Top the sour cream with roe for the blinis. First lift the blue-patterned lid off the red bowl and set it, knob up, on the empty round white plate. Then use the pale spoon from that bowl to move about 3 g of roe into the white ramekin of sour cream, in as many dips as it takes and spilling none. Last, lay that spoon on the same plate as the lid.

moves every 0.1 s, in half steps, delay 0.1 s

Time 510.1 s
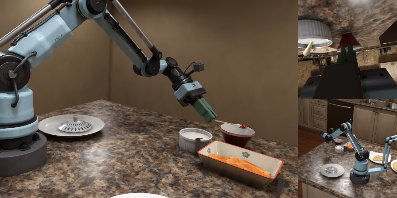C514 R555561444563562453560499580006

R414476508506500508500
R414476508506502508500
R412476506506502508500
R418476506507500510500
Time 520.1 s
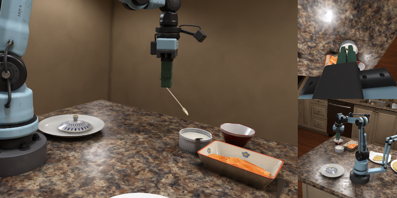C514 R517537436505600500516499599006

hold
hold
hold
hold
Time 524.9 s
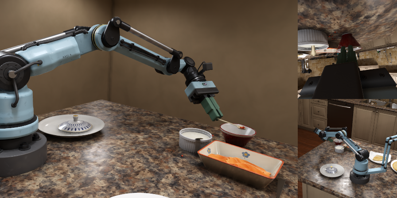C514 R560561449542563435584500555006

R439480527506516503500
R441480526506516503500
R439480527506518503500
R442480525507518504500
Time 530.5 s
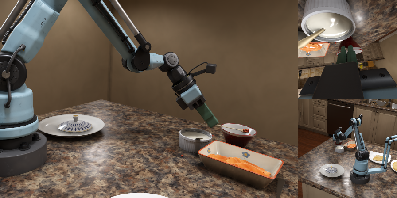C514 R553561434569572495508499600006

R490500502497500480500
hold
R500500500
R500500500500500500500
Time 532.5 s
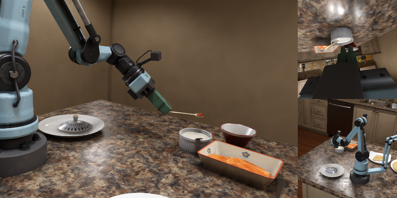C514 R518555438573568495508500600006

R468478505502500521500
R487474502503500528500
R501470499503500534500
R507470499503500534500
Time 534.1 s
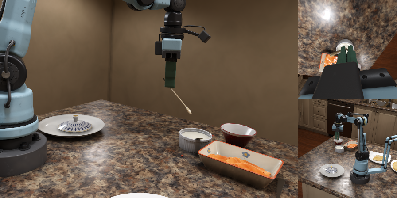C514 R519537437504600501508498600006

hold
hold
R551504511503524500500
R601508520503550500500
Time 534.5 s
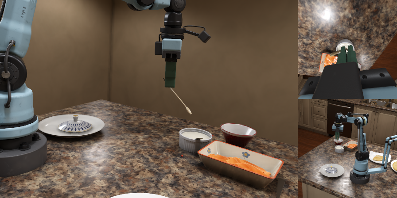C514 R520537438504600501510498599006

R619510522506558500500
R618510520507558499500
R610516516507556501500
R596524513509552503500
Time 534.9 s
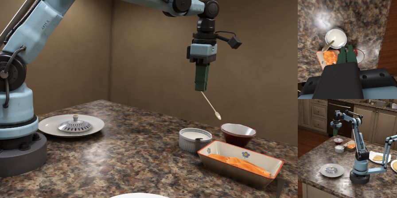C514 R545539442504600503551495586006

R564532504511542508500
R533540498516532513500
R517544494516524513500
R508542494511516511500
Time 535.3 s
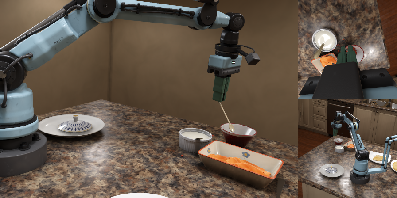C514 R557546443499599512573493567006

R504536496506510506500
R501532499496504499500
R501524501486502489500
R503518503480500483500
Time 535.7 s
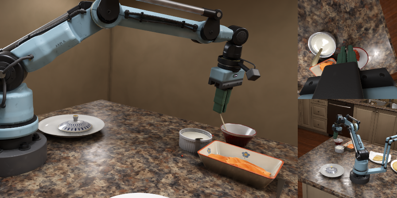C514 R558554442498599513578494563006

R506516503477500480500
R509516503477502483500
R511516506479502485500
R511514506481502485500
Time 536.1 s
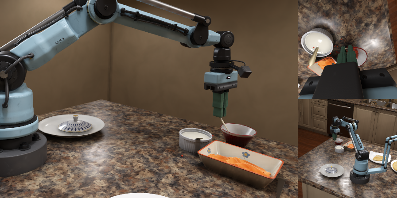C514 R560558443511599496578494563006

R507510504479502482500
R500506506473502479500
R499506504470500476500
R500506503470500476500
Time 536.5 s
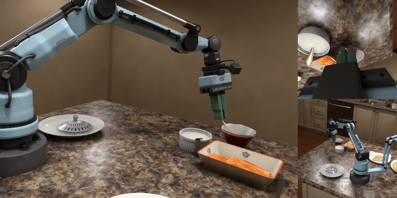C514 R561560444525594479577494563006

R500506503470502479500
R500506503469502480500
R499504504469502480500
R494502509469502480500
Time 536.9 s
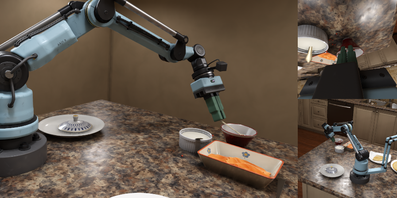C514 R561561445539582458577496564006

R493502513469500480500
R492500514470500482500
R492498509480502489500
hold
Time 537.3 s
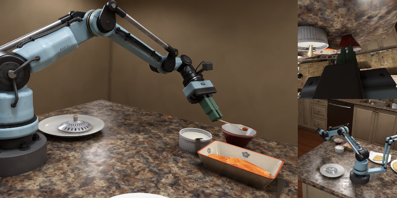C514 R559561447549565441577499564006

R500502500500500500500
hold
R500500500
hold
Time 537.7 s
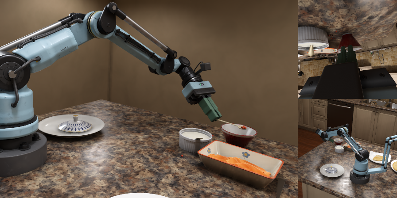C514 R559561447549564440577500563006

hold
R499498501
R486494503500502500500
R470490507500506500500
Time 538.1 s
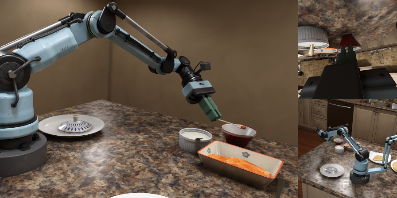C514 R558561447549564440577500563006

R455488512501512501500
R446488517503520503500
R442488519504524501500
R441488520504524501500
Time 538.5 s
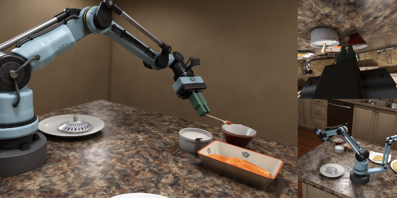C514 R548558450542565436584499554006

R441488518503524503500
R444486517503524503500
R445488516503524503500
R446486515504522501500
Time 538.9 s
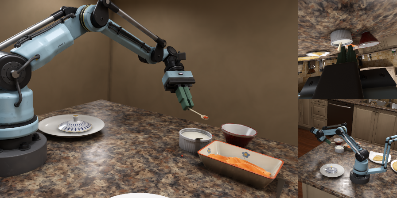C514 R536556454529567432592499539006

R456484510510518504500
R469480506518514507500
R483474500528508508500
R496470496533502510500
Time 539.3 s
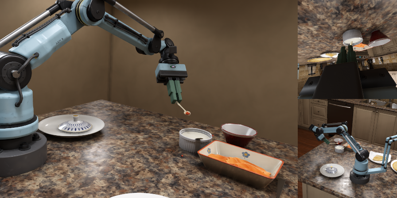C514 R527552456518575436596499527006

R501470493534500508500
R503472491531500508500
R504474490530500507500
R504478490527500507500
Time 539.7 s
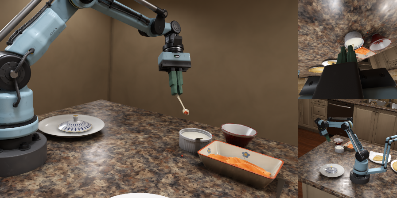C514 R527545455513589457597499526006

R503478489527500507500
R504478487527500507500
R504480487528498508500
R506482486528500508500
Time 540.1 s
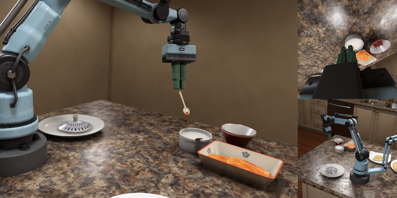C514 R528540452508597476597499526006

R504482484527500507500
R504484484526500505500
R503490489516500504500
R501496496
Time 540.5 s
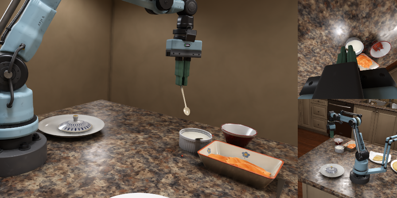C514 R529537449503600496597498526006

R500500500500500500500
R500500500
hold
hold
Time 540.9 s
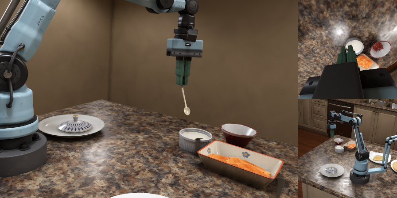C514 R529537449502600496597499526006

hold
hold
R527504496503476500500
R555506490504452499500
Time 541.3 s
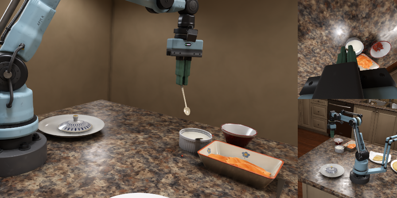C514 R530537449503600497596499528006

R569506484504442499500
R568506482506444497500
R572508478506442497500
R572510478506444500500
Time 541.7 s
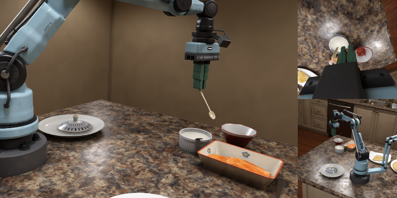C514 R544538445504600502576496565006

R561520481507452504500
R545532485510462507500
R528542491513474513500
R517544497510482515500
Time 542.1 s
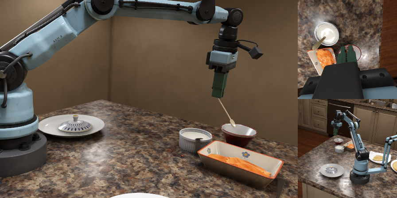C514 R556543441498600509551493586006

R510542498507488513500
R506536500
R504530499499500496500
R501526499494500489500
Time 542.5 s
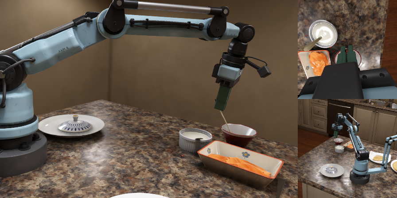C514 R558552441490599513545493589006

R499522499489500480500
R497518497486502475500
R497516494487502476500
R496514490490502479500
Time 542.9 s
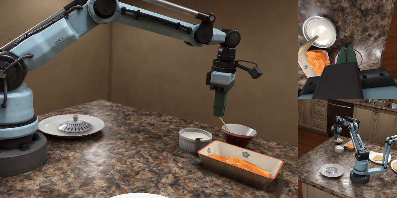C514 R558557441505600505545493589006

R497512489489502480500
R498512490487502479500
R499510496486502475500
R497506503484502470500
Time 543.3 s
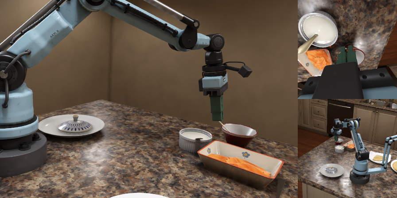C514 R557559438521598496545494589006

R497504503483502469500
R497504503483502469500
R500506503481500468500
R500506503480500469500
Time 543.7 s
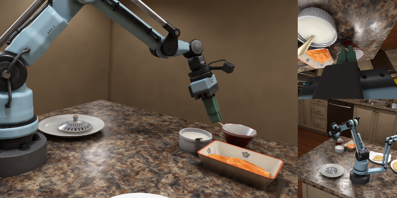C514 R557561439544589484545495589006

R496504504481502470500
R492502506481502470500
R487502507479500471500
R486500509480500472500
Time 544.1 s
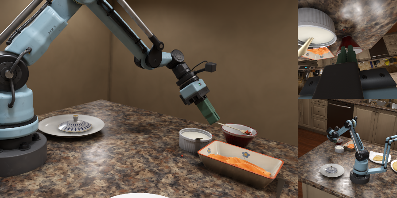C514 R556561440562573471544497590006

R490498504489502483500
hold
hold
hold
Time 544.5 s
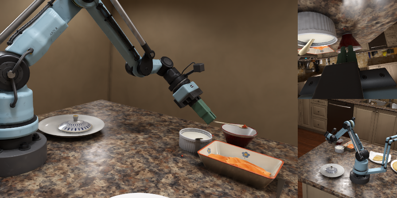C514 R554561441569564466545499589006

hold
hold
R499500501
R487494507500508500500
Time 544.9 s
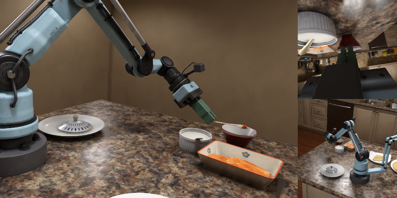C514 R554561441569564466545499589006

R475488514501516501500
R471486521501526504500
R471488527503534503500
R475490529501536501500
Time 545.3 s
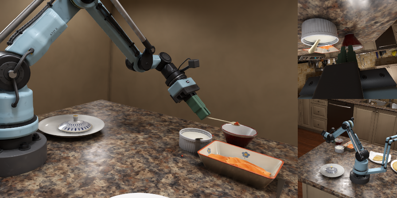C514 R549559445562565457558499582006

R476492527501536501500
R476492524503536503500
R478490523503538503500
R479490521503538503500
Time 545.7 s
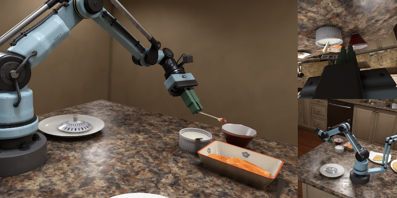C514 R544557450547567443578499563006

R482490519501536501500
R483490517501536501500
R483490514504534501500
R487486510511526506500
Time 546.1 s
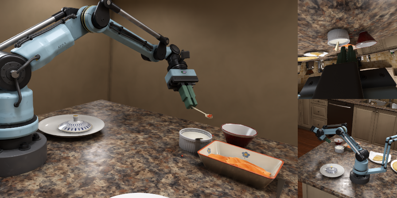C514 R539554454529569433592499539006

R493478504520518508500
R499472499528510508500
R501470496533502510500
R503472491533500510500
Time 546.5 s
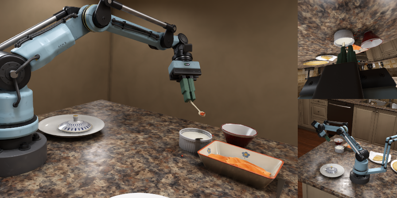C514 R538549455517580443596499528006

R503474491531500508500
R503476491530500507500
R503478489527500507500
R503480489527500507500
